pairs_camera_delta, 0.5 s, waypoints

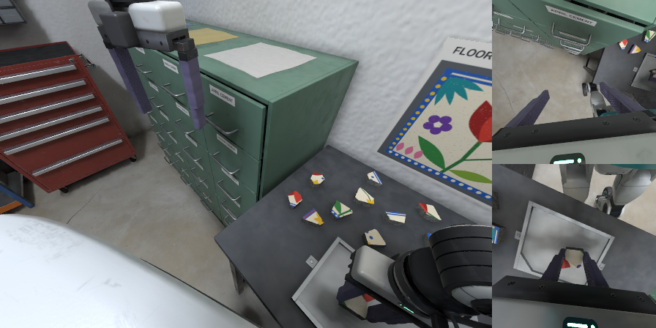R 218 274 352, 0 69 72, -83 -41 39, 45. L -150 -101 358, 0 69 72, 91 30 -29, 128. Base. Camera 500, 0 -69 -72

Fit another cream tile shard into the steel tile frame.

R: position x=+1 y=+9 z=+9 rotation rx=+0.0 ry=-0.3 rz=-0.3 grip=-10 | base forward=+0 left=+0 turn_left=+0.0
